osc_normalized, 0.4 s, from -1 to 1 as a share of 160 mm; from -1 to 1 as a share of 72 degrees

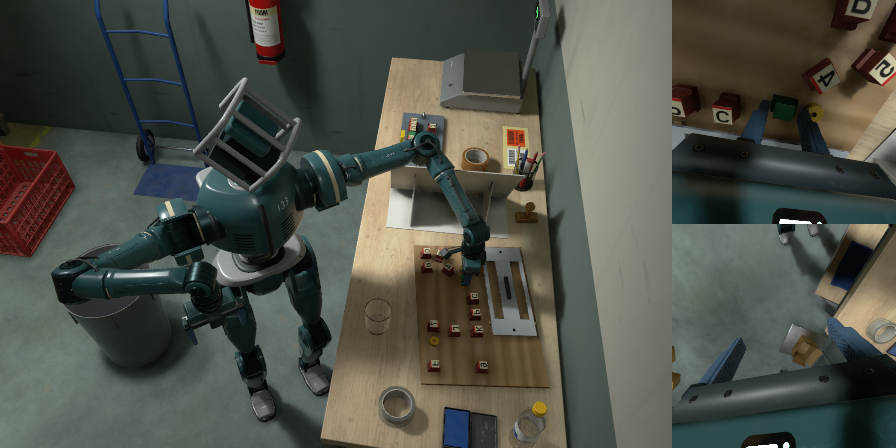R 360 -210 346, 0 0 -100, 0 100 0, 110. L 333 564 44, 0 0 -100, -87 49 0, 39. Base. Camera 1133 -232 1560, -59 26 -76, 43 90 -3

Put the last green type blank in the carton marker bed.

[0.000, 0.000, 0.000, 0.000, 0.000, 0.000, -1.00, 0.001, -0.001, -0.027, 0.000, 0.000, 0.000, 0.29, 0.000, 0.000, 0.000]
